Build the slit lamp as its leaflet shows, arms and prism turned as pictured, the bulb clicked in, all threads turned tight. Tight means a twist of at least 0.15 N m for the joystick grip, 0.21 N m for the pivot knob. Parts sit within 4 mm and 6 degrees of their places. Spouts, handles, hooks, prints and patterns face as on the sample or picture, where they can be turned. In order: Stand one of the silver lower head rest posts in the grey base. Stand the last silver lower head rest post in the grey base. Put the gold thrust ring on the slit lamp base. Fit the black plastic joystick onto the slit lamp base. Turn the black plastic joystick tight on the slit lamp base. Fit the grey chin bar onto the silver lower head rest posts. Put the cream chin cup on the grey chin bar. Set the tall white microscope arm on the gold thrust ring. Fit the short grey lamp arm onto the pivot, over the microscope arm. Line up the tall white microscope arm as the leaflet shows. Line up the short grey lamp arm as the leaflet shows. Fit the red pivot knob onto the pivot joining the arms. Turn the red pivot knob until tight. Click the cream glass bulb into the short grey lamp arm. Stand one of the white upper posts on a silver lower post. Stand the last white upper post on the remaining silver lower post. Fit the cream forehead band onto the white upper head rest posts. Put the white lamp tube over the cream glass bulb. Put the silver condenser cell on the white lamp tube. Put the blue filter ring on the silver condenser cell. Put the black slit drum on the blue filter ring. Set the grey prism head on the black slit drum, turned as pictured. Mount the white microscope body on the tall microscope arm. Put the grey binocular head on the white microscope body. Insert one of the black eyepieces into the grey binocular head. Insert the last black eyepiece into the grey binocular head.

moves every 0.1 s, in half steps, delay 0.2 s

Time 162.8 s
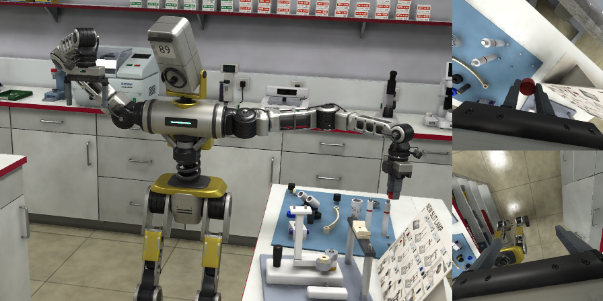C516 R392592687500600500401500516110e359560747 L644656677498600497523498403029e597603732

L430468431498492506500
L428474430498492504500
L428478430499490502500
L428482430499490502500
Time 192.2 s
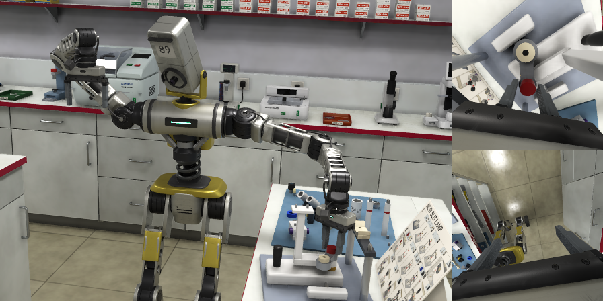C516 R392592687500600500401500516110e360560747 L588681622499600500419499559039e588622694

L500500500502392501500
L500500500500392500500
L501500503501390498500
L500500500501390498500
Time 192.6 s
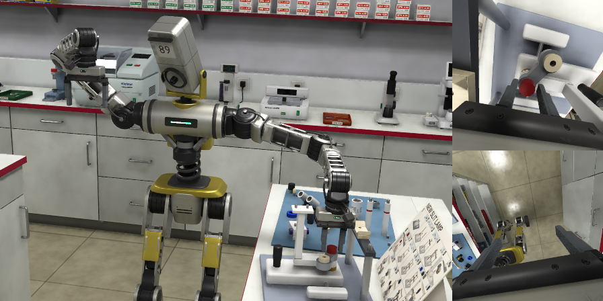C516 R392592687500600500401500516110e360560747 L588681622499600500402499482039e588622694

L498500499500392500500
L498500499500392500500
L500500500500390500500
L500502500500390500500
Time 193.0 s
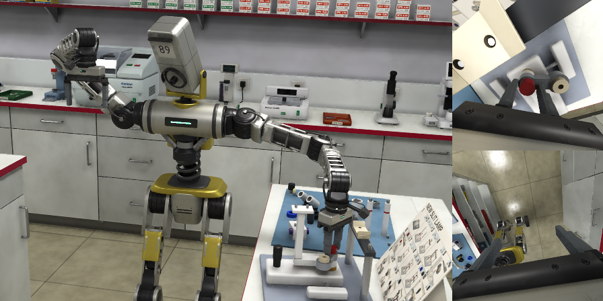C516 R392592687500600500401500516110e360560747 L587681622499600500444500417039e588623694

L500500500500392500500
L500500500502392501500
L500500500502390501500
L500500500500390500500e502494501
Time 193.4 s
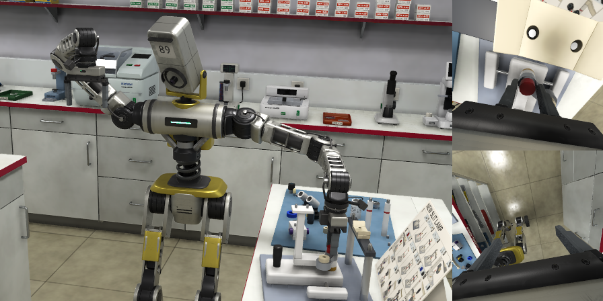C516 R392592687500600500401500516110e360560747 L587681622500600500521500402039e588623694

L500500500500392500500
L502500501500398500500
L500500500502436501500
L500500500500476500500
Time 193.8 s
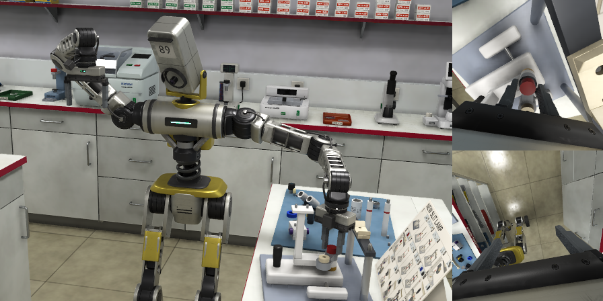C516 R392592687500600500401500516110e360560747 L588681622499600500585500447039e588623694

L500500500500496500500
L500500500500500500481
L500500500
hold
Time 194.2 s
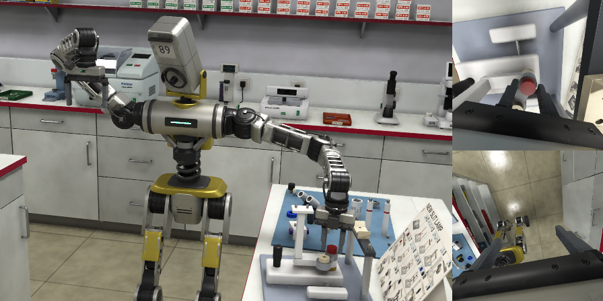C516 R392592687500600500401500516110e360560747 L588681622500600500594500465039e588623694

hold
L500500500500508500500
L500500500500546500500
L500500500500586500500
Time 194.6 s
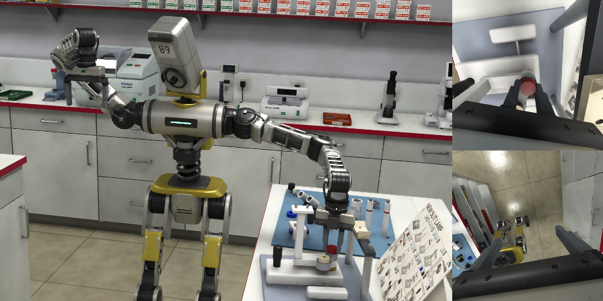C516 R392592687500600500401500516110e360560747 L588681622499600500593501464029e588623694

L500500500500606500500
L500500500500610500500
L500500500498610499500
L500500500498610499500
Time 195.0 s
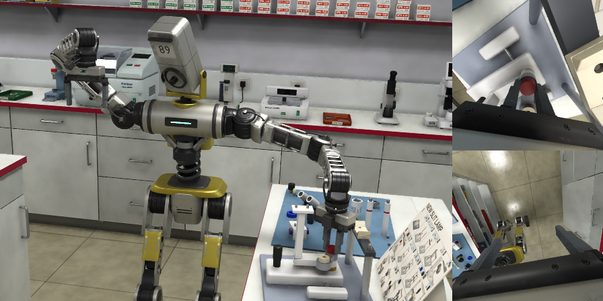C516 R392592687500600500401500516110e360560747 L588681622499600500555501417029e588623694

L500500500499610502500
L501500498499610502500
L501500498497612501500
L501500498497614501500
